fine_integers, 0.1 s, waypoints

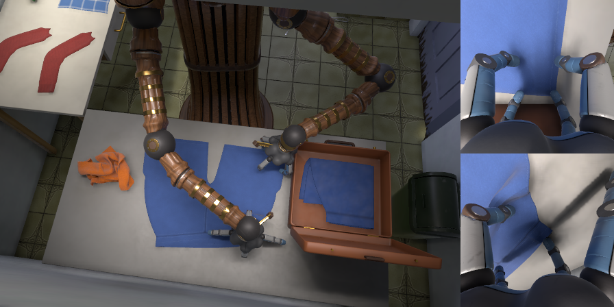R 780 98 18, 0 0 -100, 99 -14 0, 84, tips 0 -71 179, 146 0 157, 0 32 179, -145 0 158. L 452 221 32, -3 -17 -98, -80 -59 12, 100, tips 0 60 179, 60 0 179, 0 -60 179, -59 0 179. Base. Camera 939 64 1477, -34 -2 -94, 1 100 -2
78009,9793,1815,-23689,-20631,23,8377,0,-7089,17917,14615,9,15746,8,3247,17885,-14544,14,15798,45218,22060,3241,26599,-13299,820,10007,0,5964,17917,5978,31,17912,-8,-6003,17874,-5941,-3,17853,0,0,0

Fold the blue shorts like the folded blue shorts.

77493,9900,1529,-23678,-20636,38,4854,0,-4402,17924,14584,9,15752,-14,2255,17901,-14578,15,15767,45250,21999,3290,26599,-13299,817,10024,0,5945,17915,5948,32,17910,-19,-5973,17872,-5954,9,17845,-7,26,2
